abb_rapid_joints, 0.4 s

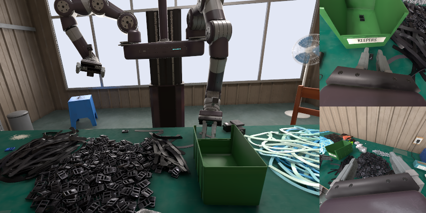R joints 76 57 24 123 -94 -79 140, 317 -320 316, 92 37 -15, 40 -88 28, 94. L joints 11 73 61 59 -24 -66 174, 449 181 44, 78 -22 -58, -28 -96 0, 25. Torso joints 859. Camera 1081 49 405, -94 -8 -33, -7 100 -6
T_ROB_R: MoveAbsJ [76.4,56.7,23.6,123.3,-94.1,-78.7,140.0], vmax, fine, tool0;
T_ROB_R: g_MoveTo 94.0;
T_ROB_L: MoveAbsJ [11.5,72.6,60.8,59.2,-24.4,-65.6,173.6], vmax, fine, tool0;
T_ROB_L: g_MoveTo 24.9;
Set_torso [859.3];

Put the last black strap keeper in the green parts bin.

T_ROB_L: MoveAbsJ [10.5,81.3,49.8,61.8,-23.4,-66.0,173.6], vmax, fine, tool0;
